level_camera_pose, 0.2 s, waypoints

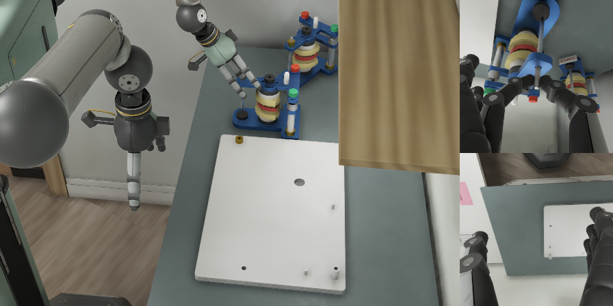R -163 844 823, 0 100 0, 9 0 100, 126, tips 0 -75 145, 23 74 147, 0 74 147, -23 74 147. L 29 1046 1392, 54 83 14, -26 1 97, 3, tips 0 12 145, 23 -77 145, 0 -9 147, -23 -80 144. Base. Camera 1223, 0 70 72, 100 0 0
R459711456500600500509500600126t500500500i500500500m500500500r500500500 L507761598554583514474501597003t500500500i500500500m500500500r500500500 B500500500

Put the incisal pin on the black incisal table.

L507761598555583513474502596000t500494498m500510496
